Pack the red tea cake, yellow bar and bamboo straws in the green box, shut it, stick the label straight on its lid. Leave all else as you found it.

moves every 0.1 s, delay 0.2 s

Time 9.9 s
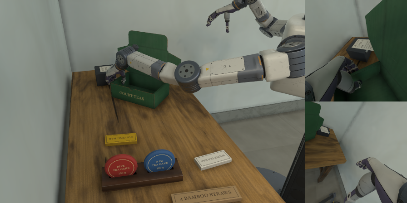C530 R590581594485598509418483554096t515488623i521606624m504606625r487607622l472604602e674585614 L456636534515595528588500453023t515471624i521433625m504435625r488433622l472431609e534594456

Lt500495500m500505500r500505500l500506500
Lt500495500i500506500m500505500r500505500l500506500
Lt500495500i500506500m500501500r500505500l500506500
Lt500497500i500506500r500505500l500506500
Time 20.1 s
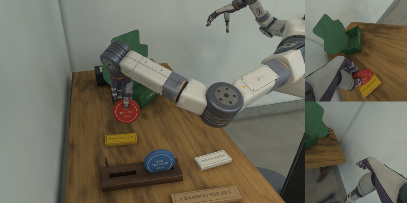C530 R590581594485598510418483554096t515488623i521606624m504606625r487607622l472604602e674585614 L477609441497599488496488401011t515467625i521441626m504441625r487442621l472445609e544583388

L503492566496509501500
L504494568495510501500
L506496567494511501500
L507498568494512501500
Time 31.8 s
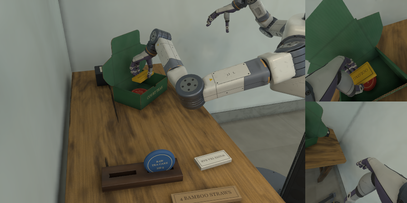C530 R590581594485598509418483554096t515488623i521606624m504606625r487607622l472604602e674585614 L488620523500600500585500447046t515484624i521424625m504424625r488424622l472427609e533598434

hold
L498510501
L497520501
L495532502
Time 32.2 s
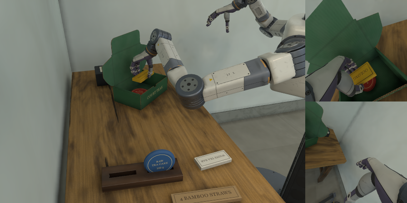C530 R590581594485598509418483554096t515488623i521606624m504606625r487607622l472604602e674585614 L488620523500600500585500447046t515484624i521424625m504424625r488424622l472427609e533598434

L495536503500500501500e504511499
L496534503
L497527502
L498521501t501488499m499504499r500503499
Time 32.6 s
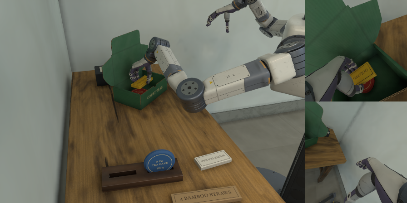C530 R590581594485598509418483554096t515488623i521606624m504606625r487607622l472604602e674585614 L486631524500600500585500447046t515484624i521424625m504424625r488424622l472427609e534602434

L500517500t501491499i500505499m500503499r500502499
L500510500t500497500i500502500m500501500r500501500
Lt499501500i500499500m501499500r500498500l500499500
L500500500t499503500i500497500m500496500r500496501l500496500
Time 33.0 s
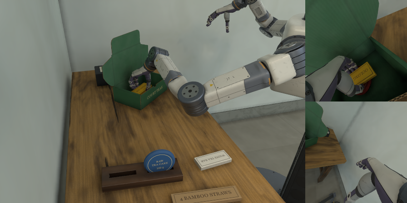C530 R590581594485598509418483554096t515488623i521606624m504606625r487607622l472604602e674586614 L485640524500600500585500447046t516485624i521424625m504424625r488424621l472427609e536605434

Lt499505500i500495500m500494500r500494500l500494500
Lt500508500i500491500m500491500r500491500l500486500
Lt500505500i500493500m500494500
hold
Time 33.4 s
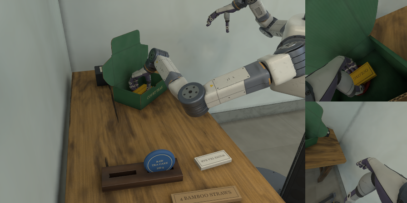C530 R590581594485598509418483554096t515488623i521606624m504606625r487607622l472604602e674586614 L485641524499600500585501447052t515488624i521421625m504420625r487420622l472424609e536605434

Ll501498500
hold
hold
hold
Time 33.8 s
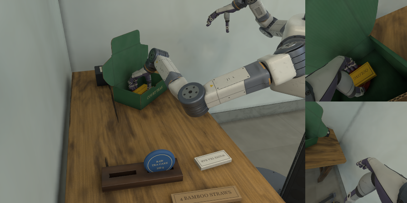C530 R590581594485598509418483554096t515488623i521606624m504606625r487607622l472604602e674586614 L485641524499600500585500447063t515493624i521414625m504414625r487414622l472412609e536605434

L501486499
L503471497i500499500m500499500r500499500l500499500
L507457491500501500500
L513456483500504500500
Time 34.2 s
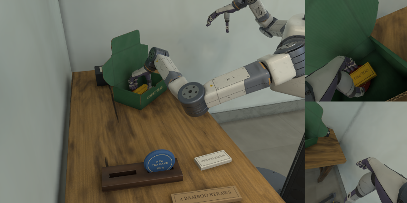C530 R590581594485598509418483554096t515488623i521606624m504606625r487607622l472604602e674586614 L486638524499600500585500447064t515493624i521414625m504414625r487414622l473412610e536605434

L519464466500508500500
L524478451500511499500e505489444
L527488441500513499500
L529490440500514499500
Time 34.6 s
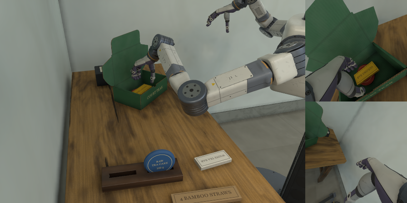C530 R590581594485598509418483554096t515488623i521606624m504606625r487607622l472604602e674586614 L491623515499600500581501441064t515493624i521413625m504413625r487413622l473412610e534600427

L529489441500514499500
L529489441500514499500
L528491441500514499500
L528493439499513500500
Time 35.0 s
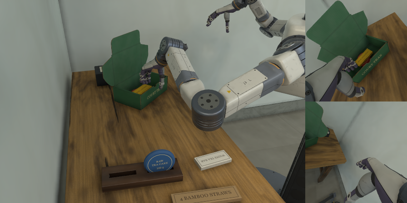C530 R590581594485598509418483554096t515488623i521606624m504606625r487607622l472604602e674585614 L503618492499600500568501427064t515493624i521413625m504413625r487413622l473412610e540595400

L526494438499513500500
L525496439500512499500
L523498438500511499500e560423455
L522501438500510499500
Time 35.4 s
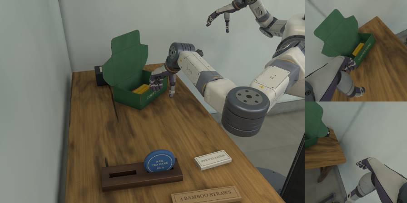C530 R590581593485598509418483554096t515488623i521606624m504606625r487607622l472604602e674585614 L513615468499600500554500416064t515493624i521413625m504413625r487413622l473412610e555579374

L519503437500509499500
L518505435500509499500
L516507436500508500500
L516510436500508500500
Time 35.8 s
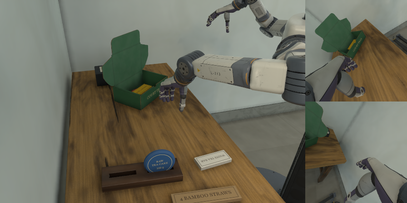C530 R590581594485598509418483554096t515488623i521606624m504606625r487607622l472604602e674585614 L522616443499600499542500409064t515493624i521413625m504413625r487413622l473412610e579551361

L515512436500508499500
L514513437500507499500
L513514437500507500500
L513515437499507500500
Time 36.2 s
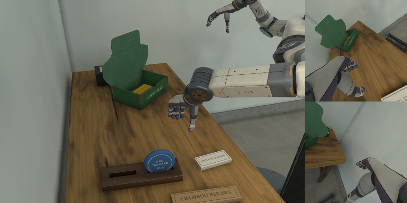C530 R590581594485598509418483554096t515488623i521606624m504606625r487607622l472604602e674585614 L528620418500600500532500405064t515493624i521413625m504413625r487413622l473412610e598546356

L513514438499507500500
L513514438499506500500
L513514438499506500500
L512513440499506500500
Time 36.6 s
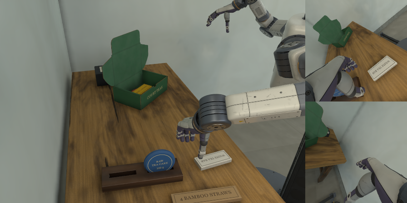C530 R590581594485598509418483554096t515488623i521606624m504606625r487607622l472604602e674585614 L534625393499600500524501403064t515493624i521413625m504413625r487413622l473412610e610549354

L510511448500506499500
L508509460500504499500
L504505478
L502502492499501500500
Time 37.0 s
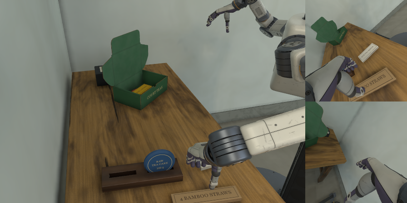C530 R590580593485598509418483554096t515488623i521606624m504606625r487607622l472604602e674585614 L538630370500600501516501401064t515493624i521413625m504413625r487413622l473412610e614554353

hold
hold
hold
L499514500t500498500i500502500m500501500r500504500l500503500
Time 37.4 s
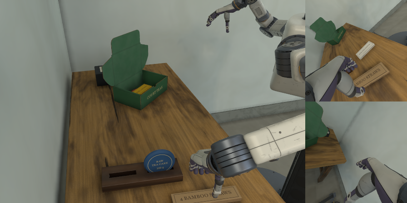C530 R590581594485598509418483554096t515488623i521606624m504606625r487607622l472604602e674585614 L539631367500600500515500401064t515493624i521413625m504413625r487413622l473412610e613555352

L499528500t500493500i500504500m500502500l500503500
L499537500t500498500i500501500m500501500l500502499
L499535500499499500500t500494500i500503500m500502500r500505500l499502498
L499524500i500505500m500505500r500505500l499496498
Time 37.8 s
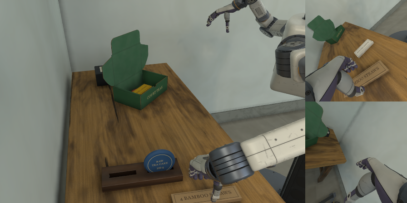C530 R590581594485598509418483554096t515488623i521606624m504606625r487607622l472604602e674585614 L539638367500600500515500401059t515489624i521416625m504415625r487416622l474417611e612556352

Lr500505500
Lt500496500i500505500m500505500r500505500l499501499
Lt500496500i500505500m500505500r500505500
Li500505500m500505500r500505500l500505500
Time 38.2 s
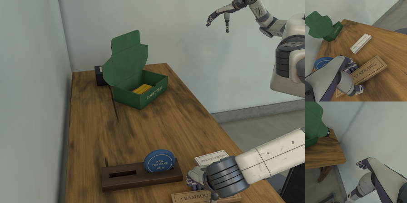C530 R590581594485598509418483554096t515488623i521606624m504606625r487607622l472604602e674585614 L539646367500600499516499401050t515485624i521420625m504419626r487421622l473415609e609560352

L500500500t500496500i500505500m500505500r500505500l500505500
Lt499501500i500505500m500505500r500500499l500506500
Li500499500m500505500r500499500l500505500
Li500499500m500506500l500505500
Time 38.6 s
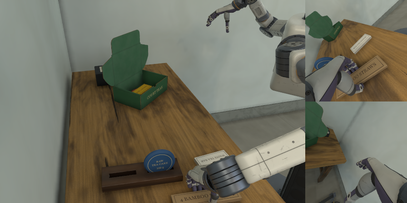C530 R590581594485598509418483554096t515488623i521606624m504606625r487607622l472604602e674585614 L539646367500600499516499401043t516483625i521425625m504425626r487426622l472422609e609560352

Lt500494499i500502499m500500499l500505500
Lt501488498i500505499m500500499r500501500
L500497501t501485498i500507499m500501499r500502500
L498484503500499500500t501488498m500503499
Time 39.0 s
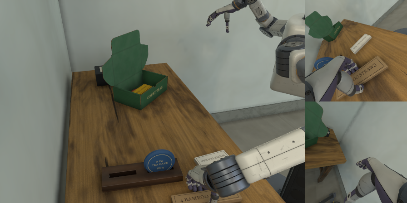C530 R590581594485598509418483554096t515488623i521606624m504606625r487607622l472604602e674585614 L539646367500600499516499401042t515484624i521426625m504427626r487425622l472428609e609560352

L494468508500497500500i499507499m500505499e506485502
L487454518500492500500r500502499
L480448528500488500500
L475446536501485500500
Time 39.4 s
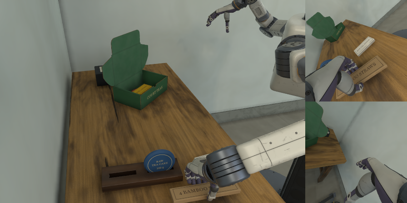C530 R590581593485598510418483554096t515488623i521606624m504606625r487607622l472604602e674585614 L537638369500600499518499402040t516481624i521426625m504426625r487426622l472429609e610557352

L475448540501485500500
L476457547500486500500
L476465553500487500500e486479506
L477479560500489500500e479480507
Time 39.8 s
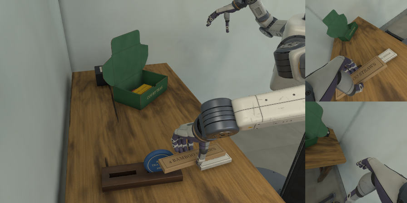C530 R590580594485598510418483554096t515488623i521606624m504606625r487607622l472604602e674585614 L528617383500600500537500407040t516482624i521426625m504427625r487427621l472430609e612549354

L479489565501490500500
L481498568501492501500
L482501568501492501500
L483504568501493500500
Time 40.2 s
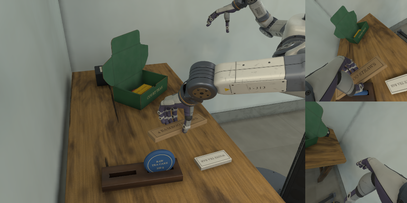C530 R590581594485598510418483554096t515488623i521606624m504606625r487607622l472604602e674586614 L519609407501600499550499414040t516482624i521426625m504427625r487427621l472430609e604542356

L483504568500493500500
L483505567500493500500e448499520
L484504566501493501500e448508521
L488503553501494501500e457522514
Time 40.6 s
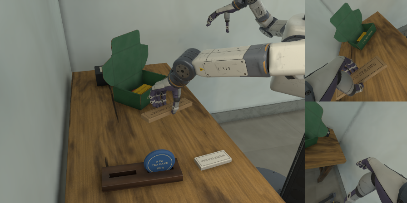C530 R590581594485598510418483554096t515488623i521606624m504606625r487607622l472604602e674585614 L512610434500600499558499419040t516482624i521426625m504427625r487427621l472430609e586539361

L491502536501496501500t499489499i500507499
L492501526500497500500
L493501524500497500500e477530507
L492501524500496500500e479509513
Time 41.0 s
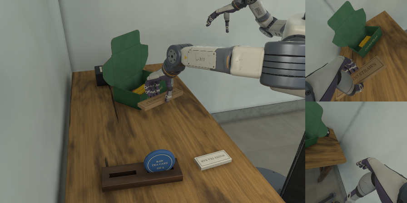C530 R590581594485598509418483554096t515488623i521606624m504606625r487607622l472604602e674585614 L508612453500600500564500423040t515482624i521427625m504427625r487427621l472430609e569546367

L490501529500496501500e479471526
L490501538500496501500e474451542
L490502546500496501500e472452550
L488504553501495500500e470460560
